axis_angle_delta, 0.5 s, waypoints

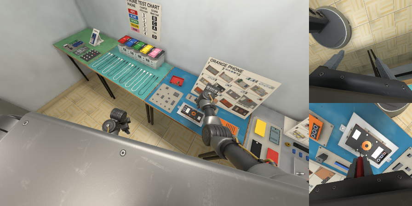R 602 -223 101, 0 -1 -100, -45 89 -1, 16. L 309 287 63, 0 0 -100, 80 60 0, 94. Base. Camera 116 17 842, 50 13 -86, 26 -97 0

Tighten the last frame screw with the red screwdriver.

right position: -0.6 -0.8 0.0; rotation: 0.00 0.01 1.00 63.9; gripper: 0.0
left position: 0.0 0.0 0.0
base: 0.0 0.0 0.0
